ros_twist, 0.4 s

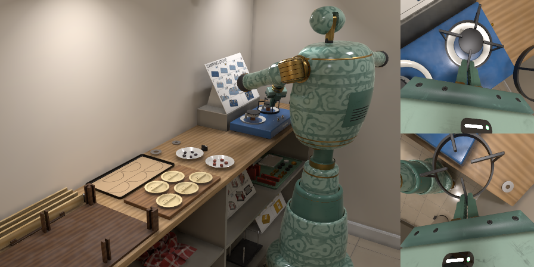R 363 -342 1017, 11 24 -97, 91 -41 0, 5. L 455 -91 976, 43 -19 -88, -42 -91 0, 4. Base. Camera -1162 1623 1706, 75 -55 -37, -59 -81 0

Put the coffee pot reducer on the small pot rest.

right_twist: {linear: {x: 0.000, y: 0.001, z: 0.010}, angular: {x: 0.00, y: 0.00, z: 0.00}}
right_gripper: {position: 0.000}
left_twist: {linear: {x: 0.000, y: 0.001, z: 0.012}, angular: {x: 0.00, y: 0.00, z: 0.01}}
left_gripper: {position: 0.020}
cmd_vel: {linear: {x: 0.000, y: 0.000}, angular: {z: 0.000}}
